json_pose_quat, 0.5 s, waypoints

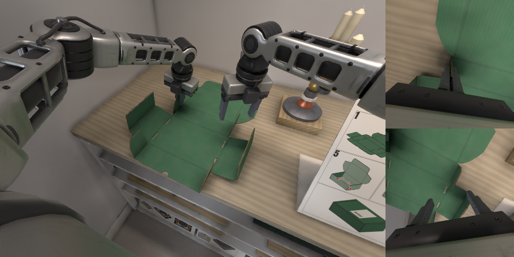R 508 68 123, 1 6 -100, 57 -82 -4, 80. L 578 294 42, 8 16 -98, -7 -98 -16, 4. Base. Head 24 48. Camera 111 32 476, 61 27 -74, 41 -91 0
{"right": {"position": [0.508, 0.068, 0.123], "rotation": [0.025, -0.955, -0.296, -0.013], "gripper": 0.080}, "left": {"position": [0.578, 0.294, 0.042], "rotation": [0.080, -0.995, 0.039, -0.038], "gripper": 0.004}, "base": [0.000, 0.000, 0.000], "head": [0.419, 0.837]}

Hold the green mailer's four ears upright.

{"right": {"position": [0.499, 0.067, 0.126], "rotation": [0.030, -0.933, -0.358, -0.002], "gripper": 0.083}, "left": {"position": [0.572, 0.293, 0.044], "rotation": [0.073, -0.991, 0.034, -0.109], "gripper": 0.000}, "head": [0.416, 0.836]}
